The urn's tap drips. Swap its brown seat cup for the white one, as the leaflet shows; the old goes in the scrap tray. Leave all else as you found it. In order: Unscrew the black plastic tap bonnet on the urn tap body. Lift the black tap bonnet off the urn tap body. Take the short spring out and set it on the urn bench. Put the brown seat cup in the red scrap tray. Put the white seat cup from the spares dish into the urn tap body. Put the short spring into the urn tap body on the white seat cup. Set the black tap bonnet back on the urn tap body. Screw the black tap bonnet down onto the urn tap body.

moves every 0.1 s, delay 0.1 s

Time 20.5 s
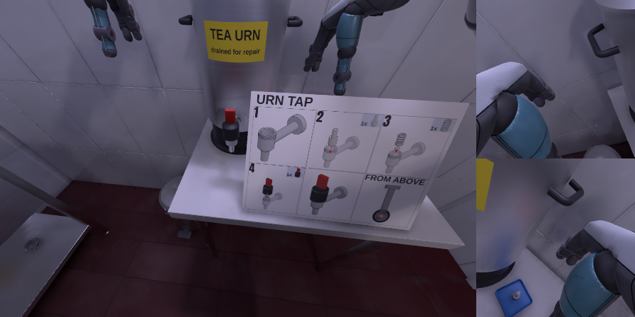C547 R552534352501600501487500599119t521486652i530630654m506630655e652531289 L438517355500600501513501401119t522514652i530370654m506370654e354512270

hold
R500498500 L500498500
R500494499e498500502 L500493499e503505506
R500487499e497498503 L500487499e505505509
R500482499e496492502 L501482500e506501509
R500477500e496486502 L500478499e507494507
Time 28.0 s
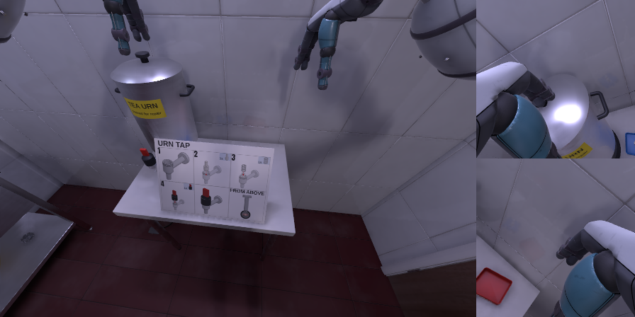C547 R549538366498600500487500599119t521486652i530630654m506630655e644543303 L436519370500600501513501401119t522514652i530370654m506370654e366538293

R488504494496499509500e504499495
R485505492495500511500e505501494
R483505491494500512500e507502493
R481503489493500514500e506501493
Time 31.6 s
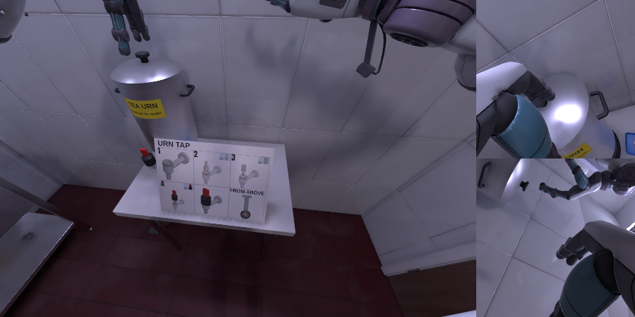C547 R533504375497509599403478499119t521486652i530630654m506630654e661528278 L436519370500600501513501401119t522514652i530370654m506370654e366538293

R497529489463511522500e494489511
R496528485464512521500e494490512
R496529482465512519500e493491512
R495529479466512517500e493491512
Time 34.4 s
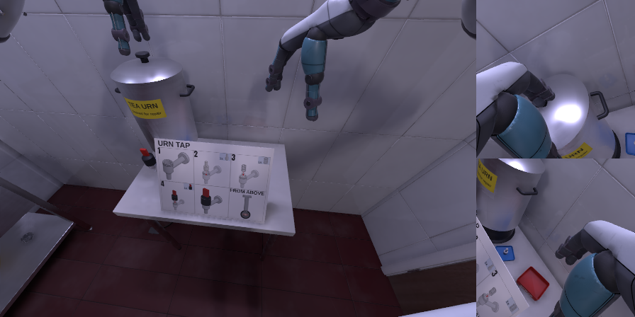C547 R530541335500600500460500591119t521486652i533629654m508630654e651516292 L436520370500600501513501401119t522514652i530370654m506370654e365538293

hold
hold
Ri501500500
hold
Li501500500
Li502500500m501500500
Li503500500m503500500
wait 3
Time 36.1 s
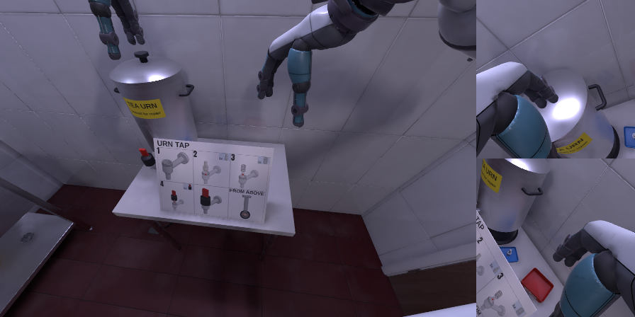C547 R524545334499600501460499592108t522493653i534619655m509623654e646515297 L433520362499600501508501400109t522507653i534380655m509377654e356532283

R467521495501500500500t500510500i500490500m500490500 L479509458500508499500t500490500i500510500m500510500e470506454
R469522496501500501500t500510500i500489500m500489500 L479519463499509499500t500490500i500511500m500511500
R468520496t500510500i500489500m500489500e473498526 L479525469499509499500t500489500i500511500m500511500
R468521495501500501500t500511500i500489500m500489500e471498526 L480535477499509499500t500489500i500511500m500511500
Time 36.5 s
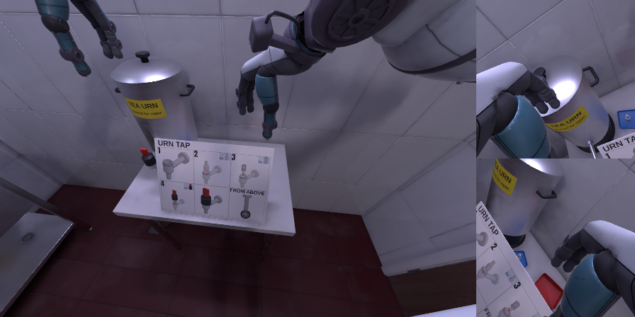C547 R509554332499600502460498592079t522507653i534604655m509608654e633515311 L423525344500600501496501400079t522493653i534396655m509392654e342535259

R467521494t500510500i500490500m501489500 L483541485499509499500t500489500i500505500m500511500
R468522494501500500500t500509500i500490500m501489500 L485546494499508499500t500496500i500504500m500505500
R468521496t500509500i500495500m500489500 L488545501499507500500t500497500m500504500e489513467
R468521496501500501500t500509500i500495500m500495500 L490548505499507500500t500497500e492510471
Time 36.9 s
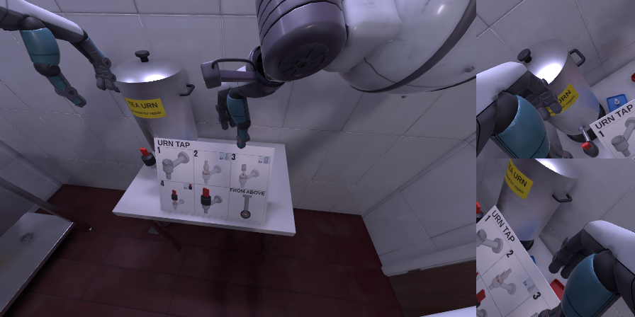C547 R498561330499600503460496591056t522518654i534593655m509596654e624515319 L417539339500600501485501401059t522482653i534403655m509403655e337540246

R469521496501500501500t500509500i500496500m500495500 L491547505500507500500t500498500i500501500
R473518495t500502500i500497500 L490548505500507499500t500492499i500504499m500505499
R478515496501500501500t501511497i499492498m500491498 L490547505500507499500t500499500i501500500m501500500
R487508498t500502500i500499500m500498500 L492546508500507500500i500499500
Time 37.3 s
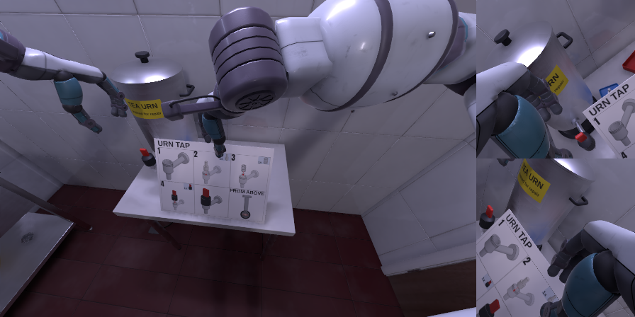C547 R485570328498600504460495591040t522527654i534587655m509588655e609518328 L413559341500600500476500403053t522479653i534406654m509406654e334545236

Rt500505499i500498500m500498500 L497546511501507500500
R501500500500500500500t499497501i500503501m500503501 L502544515501507500500m500499500
L504542517500506500500
Ri500502500 L504533516500505500500
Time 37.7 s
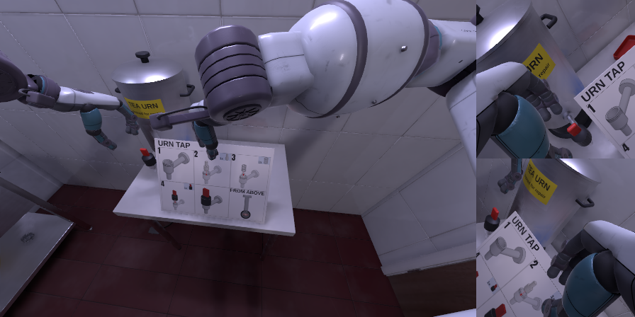C547 R482572328498600505460494591032t522532653i533584654m509585654e606519330 L412577345500600500466500406054t522479653i534405654m509405654e334550232

L504525512500504500500
L502512507
hold
hold
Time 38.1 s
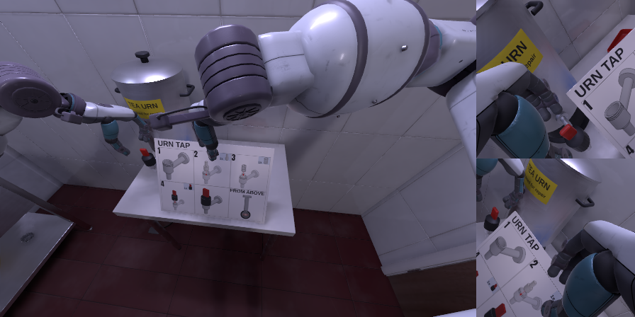C547 R482572328498600505460494591036t521530653i533586654m509586654e606519330 L413588350500600500461500408054t522479653i534405654m509405654e335555236

hold
hold
L502510502
L503521504
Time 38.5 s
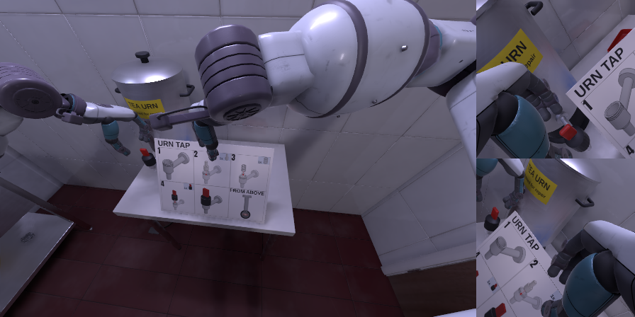C547 R482572328498600505460494591036t521530653i533586654m509587654e606519330 L413588350500600500461500408054t522479653i534405654m509405654e335555236

L504530505
L504532505
L504531504
L503527502
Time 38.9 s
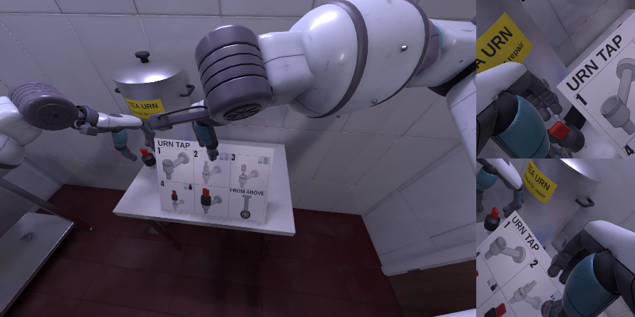C547 R482572328498600505460494591036t521530653i533586654m509587654e606519330 L414598352500600500461500408054t522479653i534405654m509405654e336559236

L501522502
L501518500
L500511500
hold
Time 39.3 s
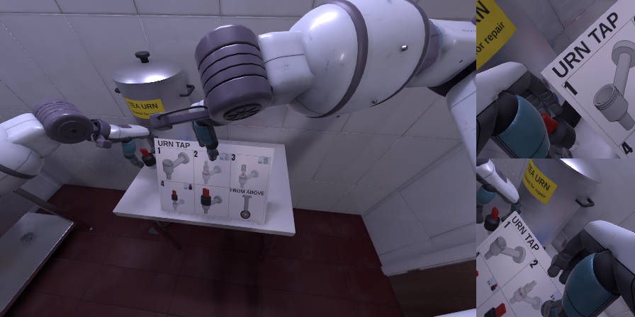C547 R482572328498600505460494591036t521530653i533586654m509587654e606519330 L415608353500600500461500408054t522479653i534405654m509405654e337562236

hold
hold
Lt500496500i500503500m500503500
Lt500495500i500505500m500505500
hold
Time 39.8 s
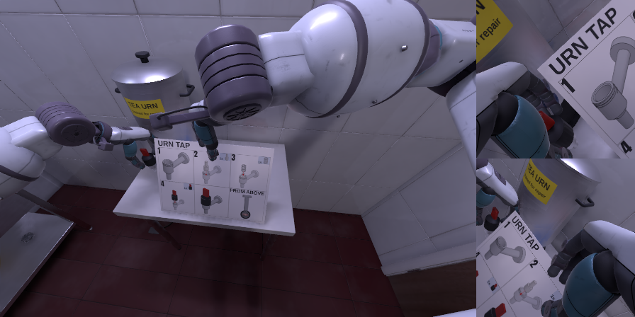C547 R482572328498600505460494591036t521530653i533586654m509587654e606519330 L415609353500600500461500408049t522476653i534408654m509407654e337563236

Lt500496500i500504500m500505500
Lt500496500i500504500m500505500
Li500504500m500505500
Lt499501500i500504500m500505500
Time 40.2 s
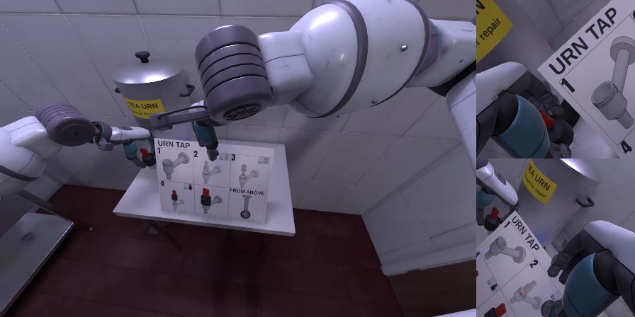C547 R482572328498600505460494591036t521530653i533586654m509587654e606519330 L415609353500600500461500408040t522473653i534413654m509413654e337563236

Li500504500m500505500
Li500504500m500505500
Li500504500m499500500
Li500505500m500499500
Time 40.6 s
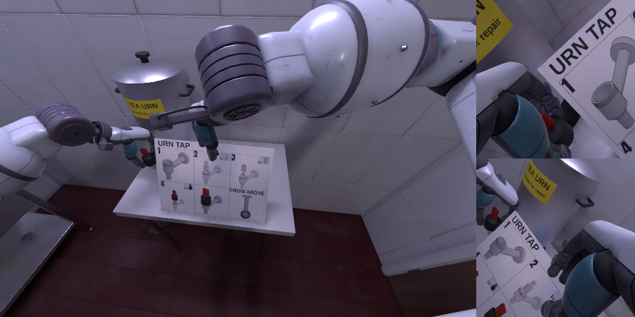C547 R482572328498600505460494591036t521530653i533586654m509587654e606519330 L415609353500600500461500408037t521475653i534418655m509417655e337563236

Lt501490498i500503499m500504498
Lt501483497i499506498m500508497
hold
Lt501483497i499508498m499508498
Lt501480495i499510497m499510497
Lt502478495i498511497m499511497
Lt502477494i498512497m500512496
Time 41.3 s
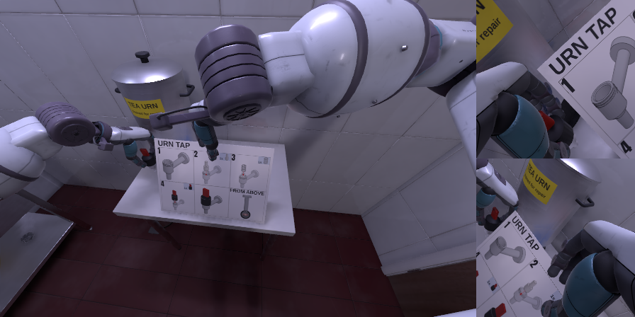C547 R482572328498600505460494591036t521530653i533586654m509587654e606519330 L415609353500600500461500408032t521471653i533418654m509419654e337563236

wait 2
L500499500500495500500
L500499500500487500500
L500499500500477500500
L499499500500470501500t504474493i498512496m499514495
L499498500500465501500t507471492i498513496m499516494
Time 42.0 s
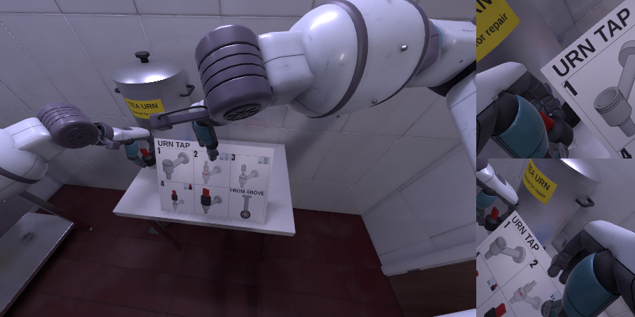C547 R482572328498600505460494591036t521530653i533586654m509587654e606519330 L415609353501600500476500403032t518471653i534419654m509418655e337563237

L499498500500462501500t508468490i498515495m498518493e509512522
L499497500500461501500
L499497499500462501500t507468490m499517493
L500497499500468501500
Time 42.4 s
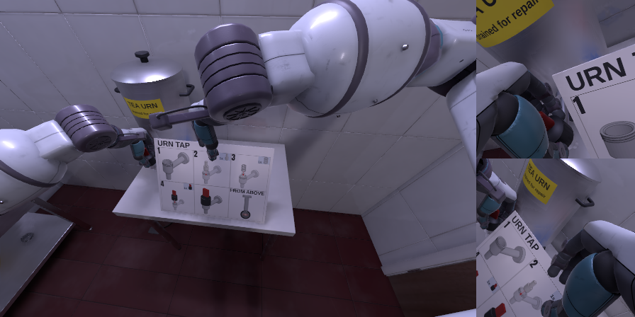C547 R482572328498600505460495591036t521530653i533586654m509587654e606519330 L415608352501600500526500404031t520471653i534419654m508419654e340568244

L500497499500476501500
L500497500500487501500
hold
hold
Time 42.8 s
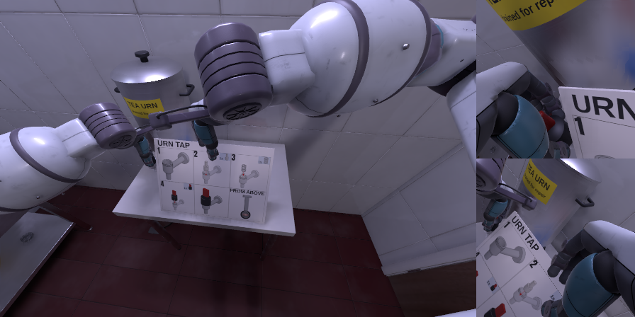C547 R482572328498600505460494591036t521530653i533586654m509587654e606518329 L415608352501600501559500419031t521471653i534419654m509419654e345574253

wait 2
L501498499t502483496i498508498m499508497
Lt500499500i500500501m500501500
L501499499500501500500t500501500i500499500m500499500
L501500499
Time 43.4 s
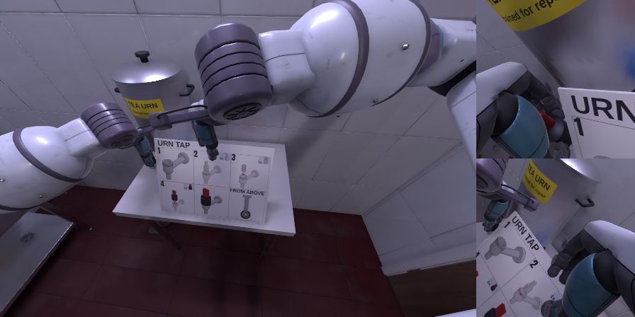C547 R482572328498600505460494591036t521530653i533586654m509587654e606519330 L415608352500600501558500419035t521473653i534417655m509418655e345574253

L501501499499502500500t500500499i500500499m500500499
L501501499499503500500t500501499i500500499m500500499
L501500499500504500500t500505500i500496500m500496500
L501500499500505500500t500506501i499491500m500490500
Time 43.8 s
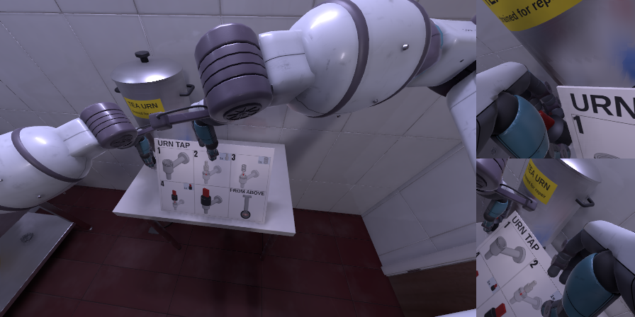C547 R482572328498600505460494591036t521530653i533586654m509587654e606519330 L415608352500600500556500417037t521473652i535416654m509416654e345573253

L500500500500509500500t500504501i499491500m500489500
L500500500500514500500t500500501i499495500m500494500e491489486
L500501500500528499500t500498500i500499500m500499500
L500500499500541499500i500501500m500502500
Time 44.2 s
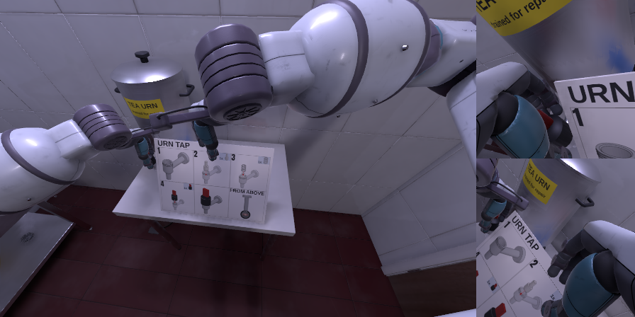C547 R482572328498600505460494591036t521530653i533586654m509587654e606519330 L415608352499600500542500409051t521478654i533407654m509406655e343572249

L499500499500547499500
L499498499500546498500
L499499501500541498500
R500500501 L499499501501534498500
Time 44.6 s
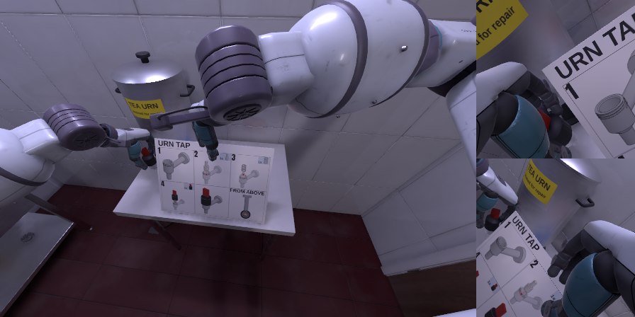C547 R482572328498600505460494591036t521530653i533586654m509587654e606519330 L416609352499600499480499402048t521476653i534408654m509408655e338565238

L500499501501522498500e497493495
hold
hold
L500500500
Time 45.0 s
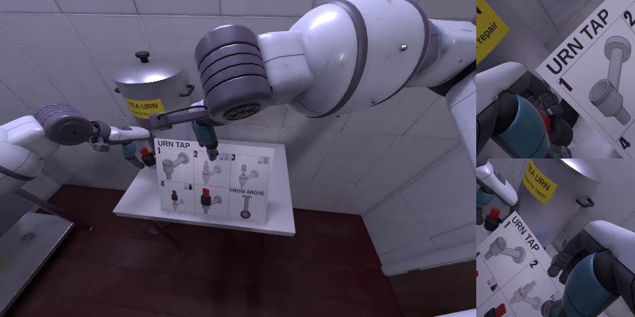C547 R482572328498600505460494591036t521530653i533586654m509587654e606519330 L415608352500600500456500410048t521476653i534408654m509408655e336562236

hold
Lt500497500i500502500m500503500
Lt500495500i500505500m500505500
Lt500495500m500505500
L500500500500499500500t500495500i500504500m500505500
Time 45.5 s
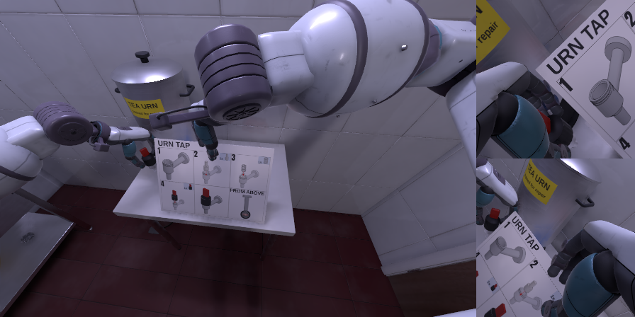C547 R482572328498600505460494591036t521530653i533586654m509587654e606519330 L415608352500600500456500410042t521473653i534411654m509411655e336562236

Lt500496500i500504500m500505500
L500500500500498500500t500501500i500504500m500505500
L500500500500497500500t500501500i500504500m500501500
L500500500500495500500i500505500m500500499
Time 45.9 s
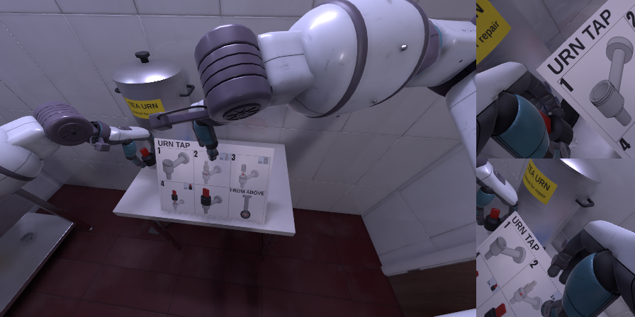C547 R482572328498600505460494591036t521530653i533586654m509587654e606519330 L415608352500600500458501409036t521472654i534416655m509415655e336562236

L500500500500489501500t501491498i500502499m500504498
L500500499499475501500t501483496i499504498m500508497
L500500499500462501500t502482496i499505498
L500499500500454501500i499507499m499509498
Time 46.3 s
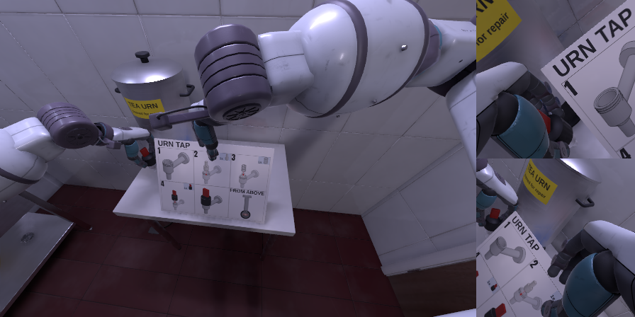C547 R482572328498600505460494591036t521530653i533586654m509587654e606519330 L415608352500600499481499402033t521469653i534416654m509415654e337563236

L500499501500450501500t501483496i499508498m499510497
L500499501500445501500t501481496i499510498m499511497
L500498501500446502500t501480495m500511496
L500498500500464502500t501479495
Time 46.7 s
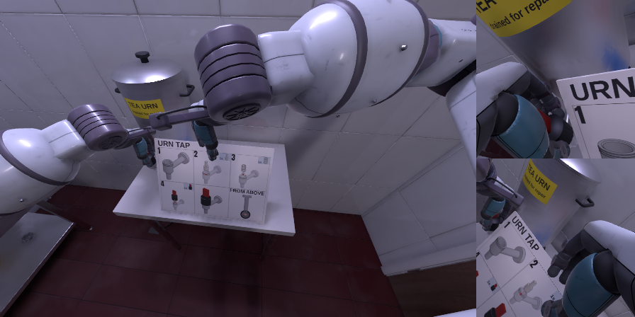C547 R482572328498600505460494591036t521530653i533586654m509587654e606519330 L415608352502600500550499413032t522469653i534417654m509416654e342571247

L500498500500485502500
hold
hold
hold
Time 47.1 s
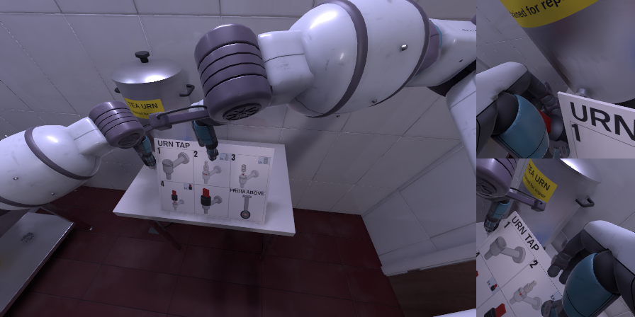C547 R482572328498600505460494591036t521530653i533586654m509587654e606519330 L415608352500600501568500426032t521469653i534417654m509416654e348576256

L500499500t501489498i499504499m500506499
L500500500500502500500t499500500i500501500m500501500
L500500500500503500500t500501500i500499500m500499500
L500501500500505500500
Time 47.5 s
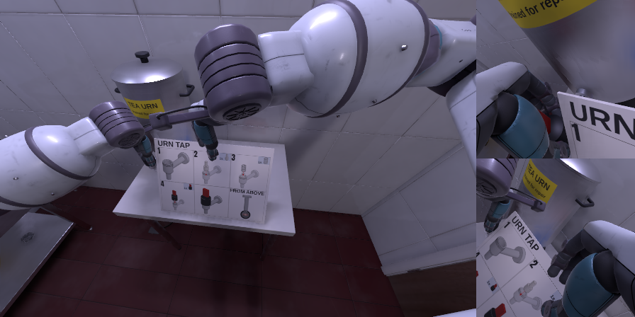C547 R482572328498600505460494591036t521530653i533586654m509587654e606519330 L415608352500600500567500425035t521471654i534417655m509416655e348576256

L500501499499509500500t500500499i500499500m500499500
L500501499499516500500t500501500i500499500m500499500
L500501500500532499500t500504500i500495500m500495500
L500501500500547499500t500506500i499491500m500492499e476475458
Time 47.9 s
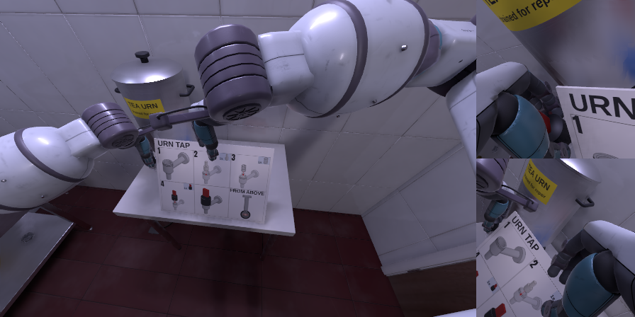C547 R482572328498600505460494591036t521530653i533586654m509587654e606519330 L415609352500600499553500415038t522472653i534414655m509414655e346575253

L499499499500552499500t500504500i499493500m500493499
L499498499501549498500i500497500m500497500e482470467
L499499500501543497500
L499499501501537498500i500501500m500501500
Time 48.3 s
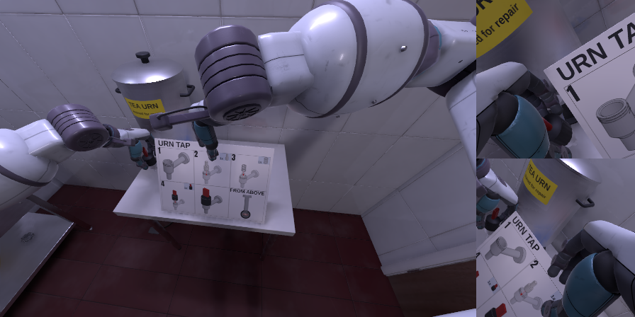C547 R482572328498600505460494591036t521530653i533586654m509587654e606519330 L415609352499600500480500402050t522477653i534407655m509407654e337563238

L500500501500528498500
L499499501500515498500
L499499500500505499500
hold
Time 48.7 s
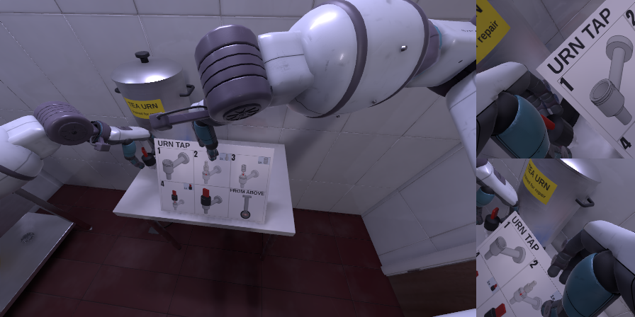C547 R482572328498600505460494591036t521530653i533586654m509587654e606519330 L415608352500600500456500410049t522477653i534408655m509407654e336562236

hold
Lt500499500i500501500
Lt500495500i500505500m500504500
L500501500500499500500i500505500
Lt500495500i500505500m500504500
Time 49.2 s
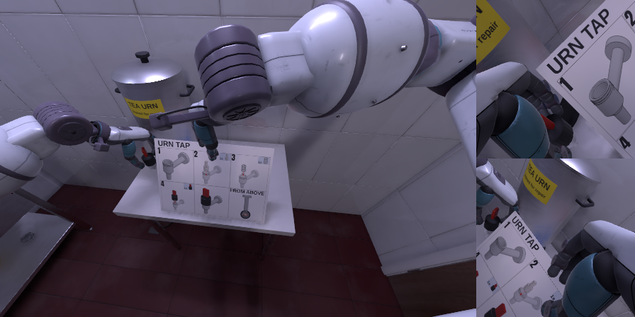C547 R482572328498600505460494591036t521530653i533586654m509587654e606519330 L415608352500600500456500410046t522475653i534409655m509408654e336562236

L500500500500498500500t500496500i500505500m500504500
L500499500500498500500t500496500i500505500m500504500
L500500500500496500500t500501500i500502500m500504500
L500500500500492500500i500500499m500505501
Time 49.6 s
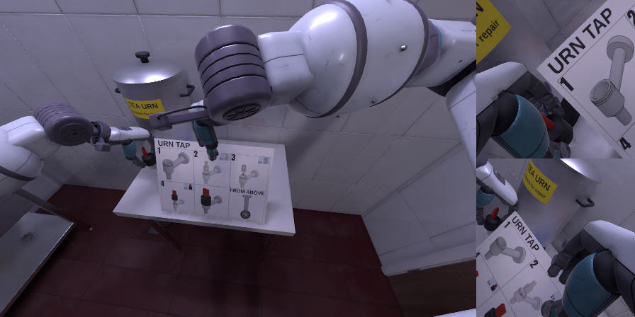C547 R482572328498600505460494591036t521530653i533586654m509587654e606519330 L415609352500600500458500409036t522471653i534415655m509414654e336562236

L500500500500479500500t500494499i499504499m500501500
L500499499500466500500t501485497i499507498m499504498
L501499499500456501500t502478495i499511498m499508496
L501499500500451501500t502479494i499512497m499509496
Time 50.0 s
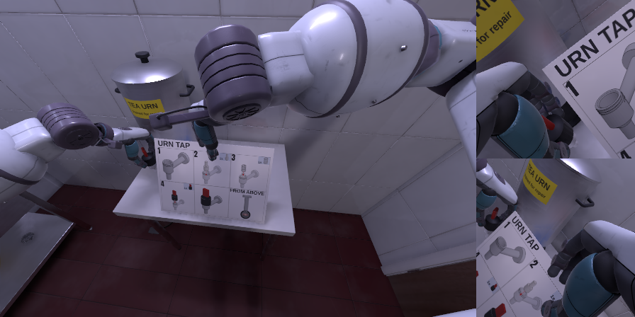C547 R482572328498600505460494591036t521530653i533586654m509587654e606519330 L415608352501600500484500401034t521470653i534416654m509415655e337563237

L501498501500446501500m500510497
L501497501500443502500t503480495i498512497
L501497501500457502500
L501497501500479502500t503479495
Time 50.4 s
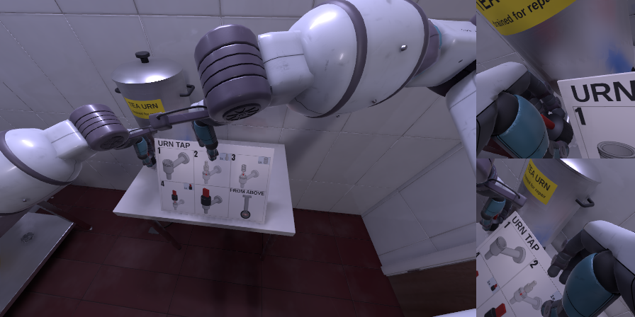C547 R482572328498600505460494591036t521530653i533586654m509587654e606519330 L415608352502600500561499420032t521469653i535417654m509416654e347576255

hold
hold
hold
L501498500t502486497i499507498m500506498
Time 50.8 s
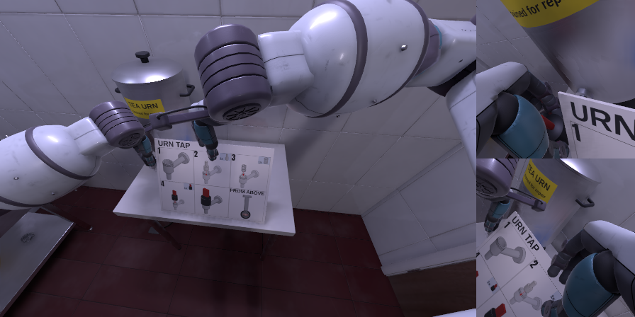C547 R482572328498600505460494591036t521530653i533586654m509587654e606519330 L415608352501600500568500427032t521469653i534417655m509416654e348576257

L501499500500502500500t500497500i500502500m500501500
L500500500500504500500t500501500i500499500m500499500
L500501500500505500500
L500501500500509500500i500499500m500499500
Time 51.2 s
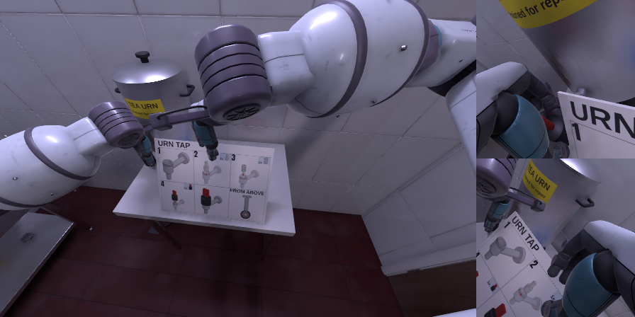C547 R482572328498600505460494591036t521530653i533586654m509587654e606519330 L415608352500600500565500424036t520471653i535416655m509415655e347576255

L500501500499515500500t500500499i500499500m500499500
L500501500499532500500t500503500i500496500m500496500e481481471
L500501499500548499500t500507500i500493500m500493500
L498499498500552499500t500506501i499494500e476469457
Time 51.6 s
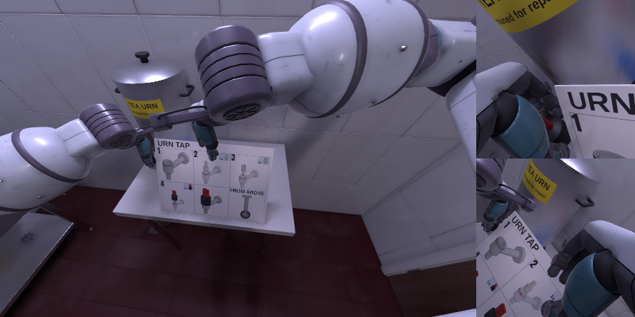C547 R482572328498600505460494591036t521530653i533586654m509587654e606519330 L415609352499600499546499411038t521472653i535414655m509413655e344573250

L498499498500548498500t501503500m500497500
L499499501501543497500t501500500e488479477
L500500501501537497500
L499499501501528498500
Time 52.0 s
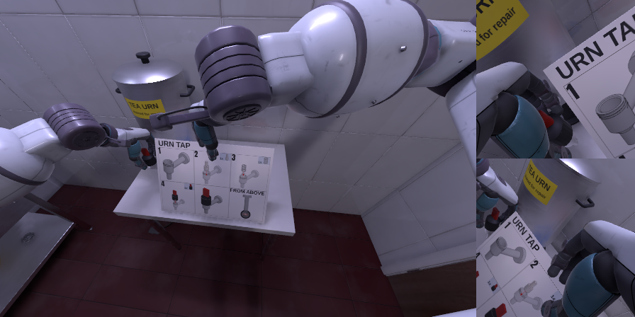C547 R482572328498600505460494591036t521530653i533586654m509587654e606519330 L415609352499600499480499402049t521477653i534408655m509407655e337563238

L499499500500515499500
hold
hold
L501500500500500499500
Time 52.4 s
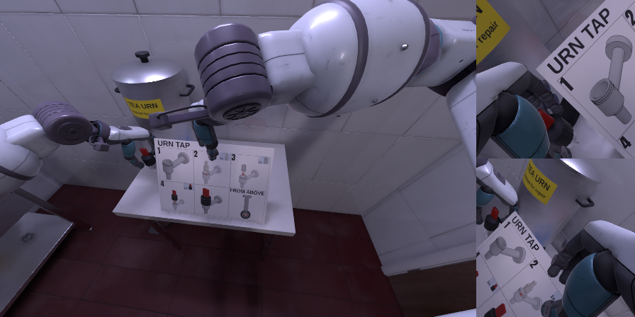C547 R482572328498600505460494591036t521530653i533586654m509587654e606519330 L415608352500600500456500410049t521477653i534408655m509407655e336561236

hold
Lt500499500i500502500m500502500
Lt500495500i500505500m500505500
Lt500495500i500506500m500506500
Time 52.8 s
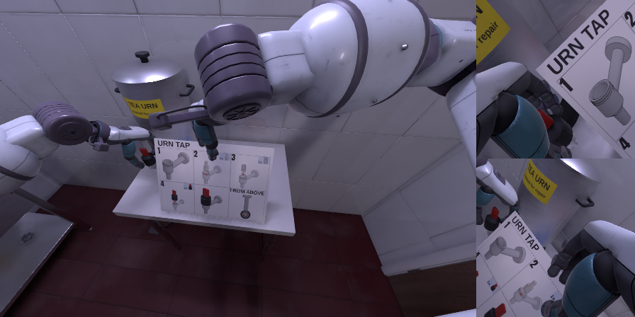C547 R482572328498600505460494591036t521530653i533586654m509587654e606519330 L415608352500600500456500410048t521476653i534408655m509408655e336561236

L500500500500499500500t500495500i500506500m500506500
Lt500496500i500506500m500506500
L500500500500499500500t499500500i500506500m500506500
L500500500500498500500t500498499i500502499m500502499
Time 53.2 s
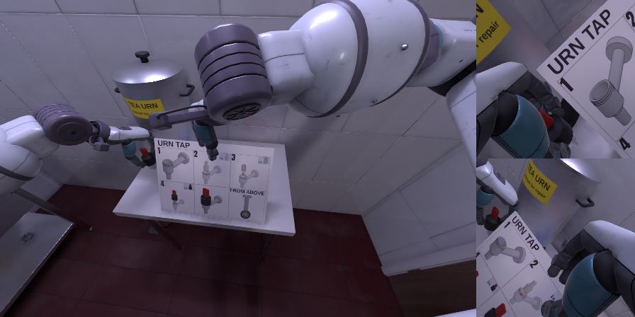C547 R482572328498600505460494591036t521530653i533586654m509587654e606519330 L415608352500600500457500410036t521471653i534416655m509415655e336561236

L500500500500496500500t501489498i499504499m500504498
L499500499500493500500t502481496i499507498m500508497
L499500499500482501500t502478495i499509498m499510497
L500499500499469501500t502479495i499511497m499511496
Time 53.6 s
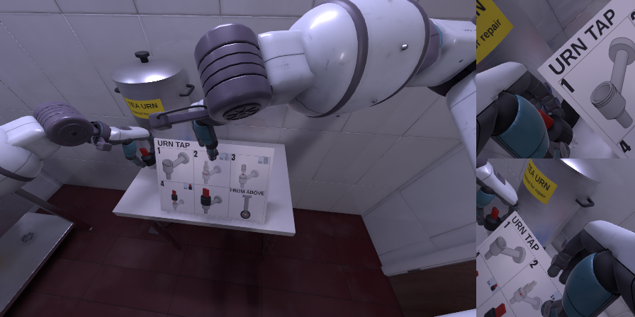C547 R482572328498600505460494591036t521530653i533586654m509587654e606519330 L415608352501600500464500407033t521469653i534417655m509416655e336561236

L501499500500457501500i498512497m499512496
L500499500500451501500
L500498500500447501500
L500498500500444501500
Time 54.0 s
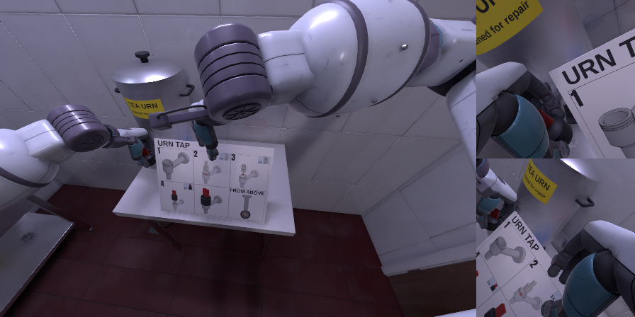C547 R482572328498600505460494591036t521530653i533586654m509587654e606519330 L415608352501600500514500401032t521469653i534417655m509416655e339566241

L501497500500454502500
L501497500500475502500
hold
hold
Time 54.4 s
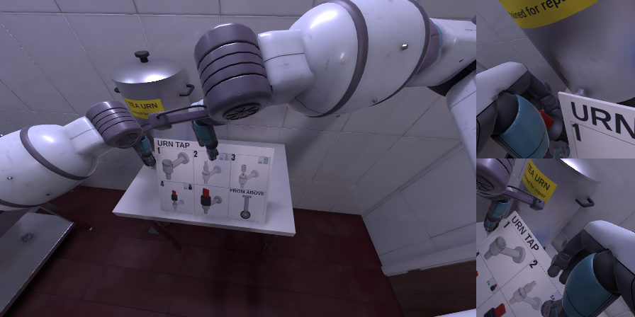C547 R482572328498600505460495591036t521530653i533586654m509587654e606518329 L415608352501600501568500427032t521469653i534418655m508417655e347575256

L500498499499500501500
hold
hold
L500498499500501500500t502484496i499508498m500508497
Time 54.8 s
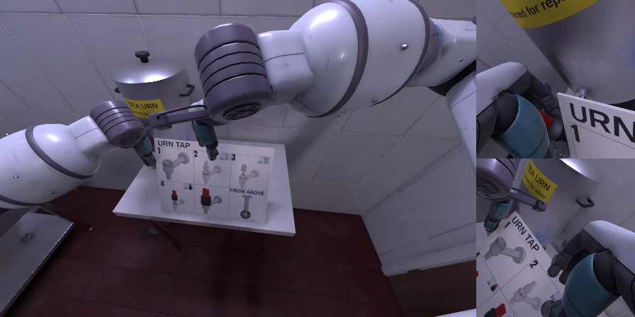C547 R482572328498600505460494591036t521530653i533586654m509587654e606519330 L415608352500600500568500427032t521469653i534417655m508416655e348575257

L499499499500503500500t500495499i500503499m500503499
L499500499500504500500t500501500i500499500m500499500
L500501499500505500500
L500501499500508500500t499500500i500499500m500499500
